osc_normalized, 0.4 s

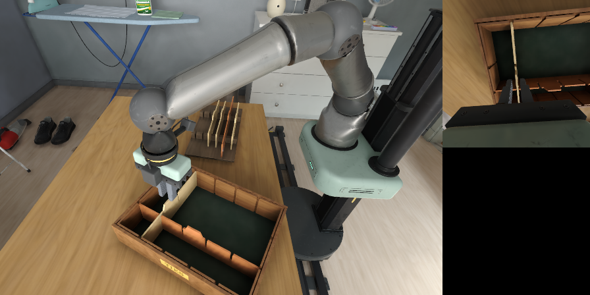R 578 347 108, 0 0 -100, -90 44 0, 16. Camera 467 672 547, -1 -75 -67, -100 -2 5

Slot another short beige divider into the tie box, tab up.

[-0.086, -0.393, 0.099, 0.002, 0.010, 0.103, 0.70]
